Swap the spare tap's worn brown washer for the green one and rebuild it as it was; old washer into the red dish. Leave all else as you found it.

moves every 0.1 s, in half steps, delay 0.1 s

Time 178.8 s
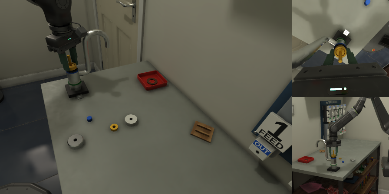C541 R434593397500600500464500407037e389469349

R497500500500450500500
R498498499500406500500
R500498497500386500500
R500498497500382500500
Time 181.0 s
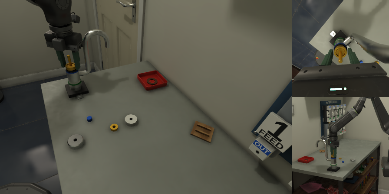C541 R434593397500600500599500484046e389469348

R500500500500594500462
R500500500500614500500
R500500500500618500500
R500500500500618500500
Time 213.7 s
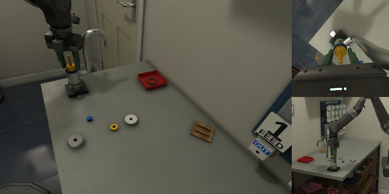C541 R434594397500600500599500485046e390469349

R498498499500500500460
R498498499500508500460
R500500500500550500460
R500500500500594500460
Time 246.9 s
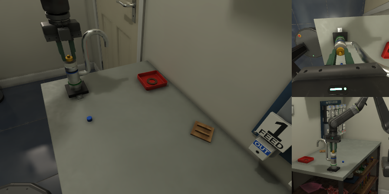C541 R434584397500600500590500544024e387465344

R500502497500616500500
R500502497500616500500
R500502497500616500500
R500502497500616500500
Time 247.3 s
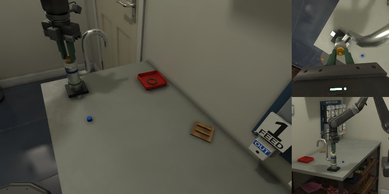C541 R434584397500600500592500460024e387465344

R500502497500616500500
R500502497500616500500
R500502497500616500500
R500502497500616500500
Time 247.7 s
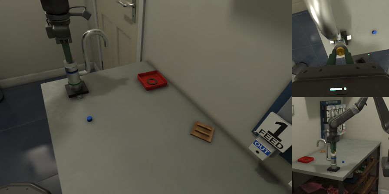C541 R434584397500600500529500404024e387465344

R500502497500616500500
R500502497500616500500
R500502497500616500500
R500502497500616500500
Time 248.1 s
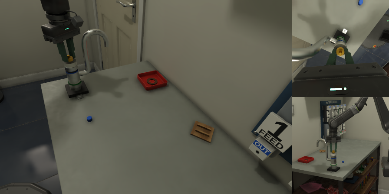C541 R434584397500600500446500416024e387465344

R500502497500616500500
R500502497500616500500
R500502497500616500500
R500500497500608500500
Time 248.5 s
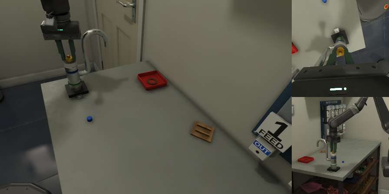C541 R434584397500600500401500487024e387465344

R500500497500568500500
R498500496500526500500
hold
hold
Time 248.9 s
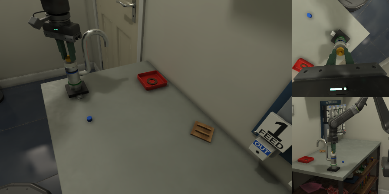C541 R434584397500600500404500528024e387465344

R500498497
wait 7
R500498497500500500510
R500500497
R500500497500492500500
R498500496500450500500
R500500497500408500500
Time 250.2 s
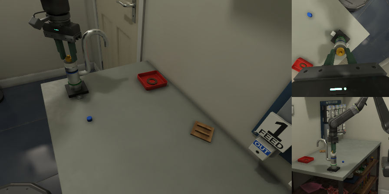C541 R434584396500600500402500521034e387465344

R498498499500390500500
R498498499500386500500
R498498499500386500500
R500498497500386500500
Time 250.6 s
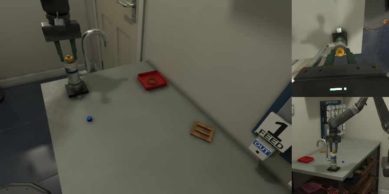C541 R434584396500600500418500443034e387465344

R501498498500386500500
R500498500500386500500
R498498499500386500500
R500498497500384500500
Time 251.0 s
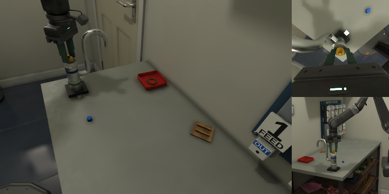C541 R434584397500600500490500400034e387465344

R500498497500384500500
R498498499500386500500
R498498499500386500500
R500498497500386500500
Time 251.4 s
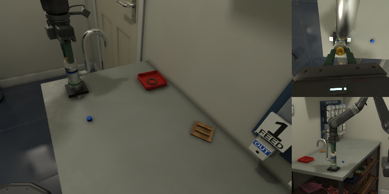C541 R434584396500600500570500428034e387465344

R500500497500386500500
R498500499500386500500
R498498499500386500500
R498498499500386500500
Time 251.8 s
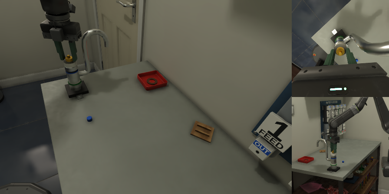C541 R434584396500600500600500507034e387465344

R500498497500386500500
R500498497500384500500
R501498498500384500500
R498498499500386500500
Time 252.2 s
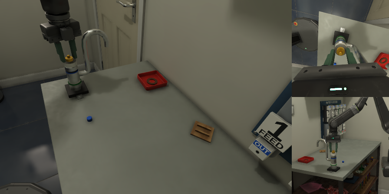C541 R434584396500600500559500581034e387465344

R498498499500386500500
R498498499500394500500
R500498497500434500500
R500498497500476500500
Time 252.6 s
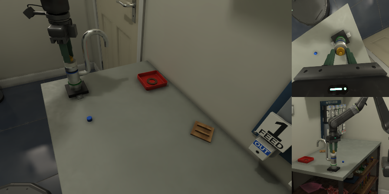C541 R434584396500600500484500599034e387465344

hold
hold
R498498499500502500466
R498500499500510500500
R498500499500548500500
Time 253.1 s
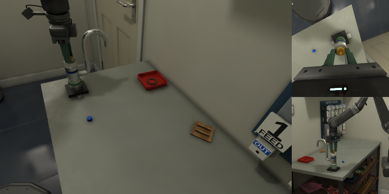C541 R434584396500600500481500598034e387465344

R500498497500590500500
R500498497501610498500
R500498497501614498500
R500498497500614500500
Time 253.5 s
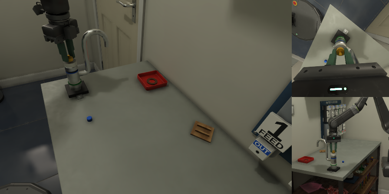C541 R434584397500600500546500589024e387465344

R500498497500616500500
R500498497500616500500
R500498497500614500500
R498498496500614500500
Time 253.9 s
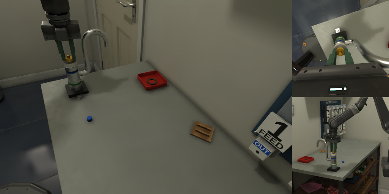C541 R434584397500600500597500522024e387465344

R498498496500614500500
R498498496500614500500
R498498496500616500500
R498498496500616500500
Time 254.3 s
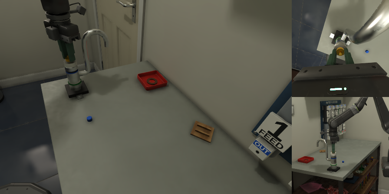C541 R434584397500600500580500441024e387465344

R498498496500614500500
R498498496500614500500
R498498496500614500500
R498498496500614500500
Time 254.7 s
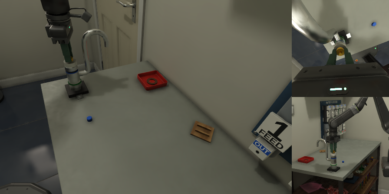C541 R434584397500600500507500400024e387465344

R498498496500614500500
R498498496500616500500
R498498496500616500500
R500498497500614500500
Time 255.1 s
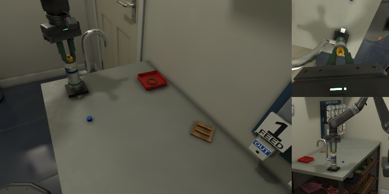C541 R434584397500600500428500431024e387465344

R500498497500614500500
R500498497500614500500
R500498497500606500500
R500498497500566500500
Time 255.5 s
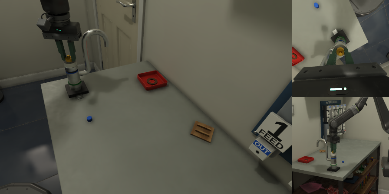C541 R434584397500600500400500509024e387465344

R500498497500524500500
hold
hold
R500498497500500500510
R500498497500492500500
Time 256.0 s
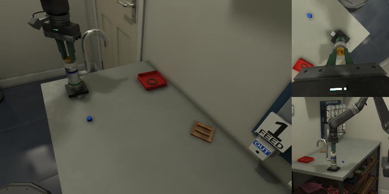C541 R434584397500600500404500528024e387465344

R500498497500452500500
R500498497500408500500
R500498497500388500500
R498498499500386500500
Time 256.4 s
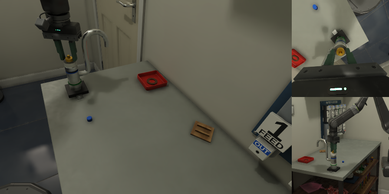C541 R434584396500600500400500493034e387465344

R498498499500386500500
R498498499500386500500
R498498499500386500500
R498498499500386500500
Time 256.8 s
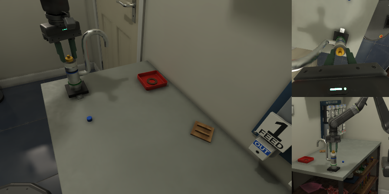C541 R434584396500600500441500420034e387465344

R501498498500386500500
R501498498500386500500
R498500499500384500500
R497500498500384500500
